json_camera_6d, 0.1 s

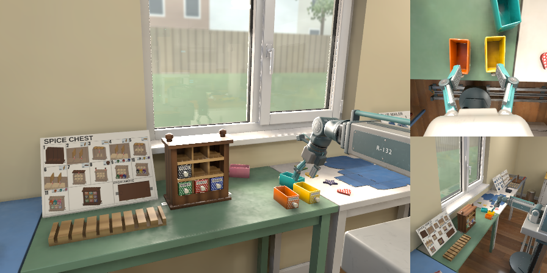R 384 155 1101, -15 82 55, 92 -8 38, 72. Base. Camera 1318, 0 -97 -23
{"arm": {"position": [0.384, 0.155, 1.101], "rotation": [-0.360, -0.562, 0.745, 0.921, -0.085, 0.381], "gripper": 0.072}, "base": [0.000, 0.000, 0.000]}

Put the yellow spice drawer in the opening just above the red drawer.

{"arm": {"position": [0.425, 0.181, 1.119], "rotation": [-0.360, -0.559, 0.747, 0.922, -0.091, 0.376], "gripper": 0.072}, "base": [0.000, 0.000, 0.000]}
